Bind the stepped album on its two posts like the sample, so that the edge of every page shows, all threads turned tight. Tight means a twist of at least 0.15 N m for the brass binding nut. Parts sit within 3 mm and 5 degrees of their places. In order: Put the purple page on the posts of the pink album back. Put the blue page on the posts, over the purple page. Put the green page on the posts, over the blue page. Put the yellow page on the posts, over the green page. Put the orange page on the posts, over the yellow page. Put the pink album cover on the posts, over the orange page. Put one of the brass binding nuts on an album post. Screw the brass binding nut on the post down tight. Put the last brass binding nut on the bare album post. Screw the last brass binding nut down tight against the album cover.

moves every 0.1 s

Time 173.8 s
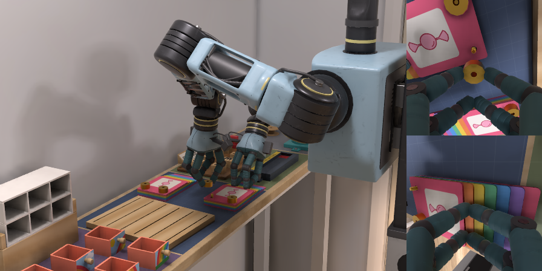C517 R525657648473584453542554573000t519490631i519501626m481498626r481485630e609591699 L499647634494600506426499433019t518517630i519482631m481494627r481506627e491555565

hold
L500500499
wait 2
L501500497
L503501495
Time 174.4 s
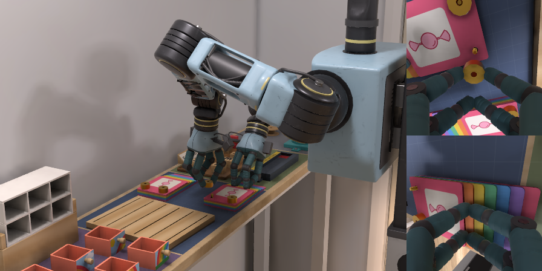C517 R525657648473584453542554573000t519490631i519501626m481498626r481485630e609591699 L499647634494600506427499431019t518517630i519482631m481494627r481506627e491555565

L504502494t500489497i500520492
L504503494
L504504495
L504504495
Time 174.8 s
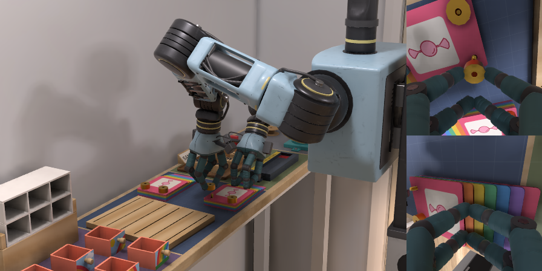C517 R525657648473584453542554573000t519490631i519501626m481498626r481485630e609591699 L501648632493600506427499431019t518517631i519483631m481494627r481506627e491555564

L503504495
L502505496
L501505497
L501506498
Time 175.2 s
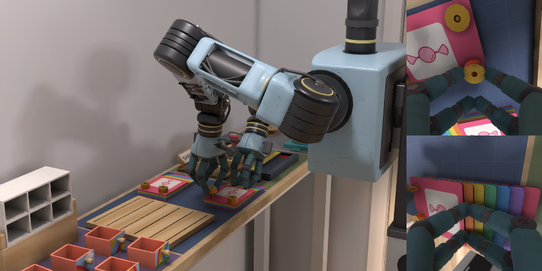C517 R525657648473584453542554573000t519490631i519501626m481498626r481485630e609591699 L502650631494600506427499431019t518517631i519483631m481494627r481506627e491555564

L501507499
L500507499
L500507499
L500506499
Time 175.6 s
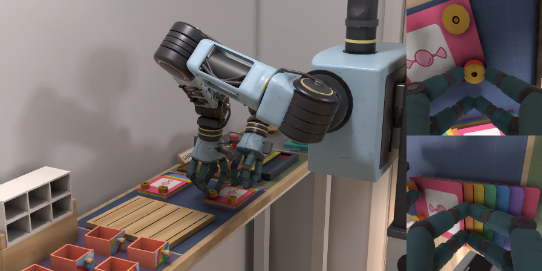C517 R525657648473584453542554573000t519490631i519501626m481498626r481485630e609591699 L502652631494600506427499431019t518517631i519483631m481494627r481506627e491556565

Li500518493r500496498
hold
hold
L501501501500514500500t500490496m500504498
L503501502500530500500
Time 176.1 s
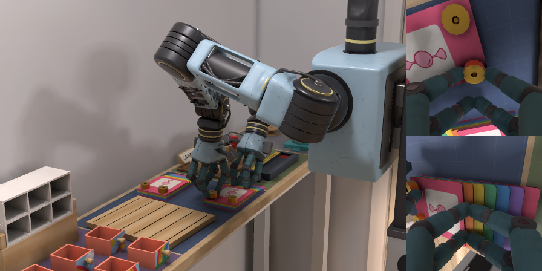C517 R525657648473584453542554573000t519490631i519501626m481498626r481485630e609591699 L502653631494600506427499432019t518517631i519482631m481494627r481506627e491557565

L506501503500548500500
L508501503500560500500
L509501501501568499500
L510501499501571499500t500489496i500519492m500505498r500495498
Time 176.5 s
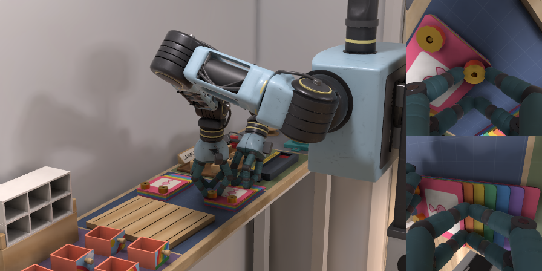C517 R525657648473584453542554573000t519490631i519501626m481498626r481485630e609591699 L505653633499600508400500492019t518517631i519483631m481494627r481506627e488561563

L510501497501572500500
L509501496501572500500
L508501494500572500500e496511496
L507501492500572500500e497509497
